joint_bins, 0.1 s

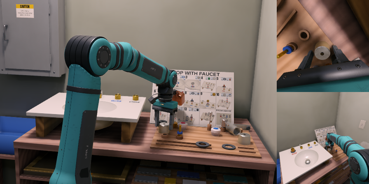R joints 33 6 104 0 70 4, 598 -349 860, 0 0 -100, 61 79 0, 66. Base. Camera -841 -192 1328, 98 -2 -21, -2 -100 3

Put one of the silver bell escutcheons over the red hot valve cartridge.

128 128 128 128 128 128 103 128 128 128
